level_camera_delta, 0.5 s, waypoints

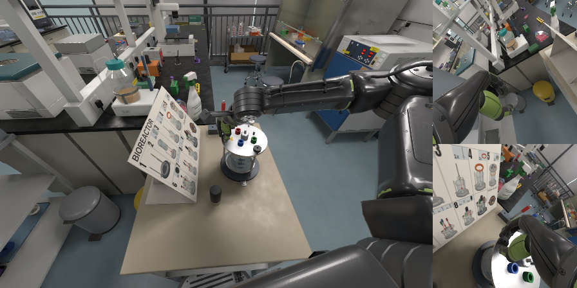R 30 394 416, 0 100 0, -28 0 96, 17, tips 15 33 123, 24 63 124, 5 66 125, -10 42 56, -22 42 51. L -476 157 208, -1 100 0, 25 0 -97, 32, tips 15 -23 124, 21 -71 125, 4 -70 125, -12 -71 121, -27 -72 109. Base. Head -15 46. Camera 581, 0 72 69, 100 0 0

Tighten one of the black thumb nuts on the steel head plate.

R501499501501549500485t504531485i497487495m500482493r500500500l500500500 L499500500500500500501t501500500l500500500 B500500500 E501500
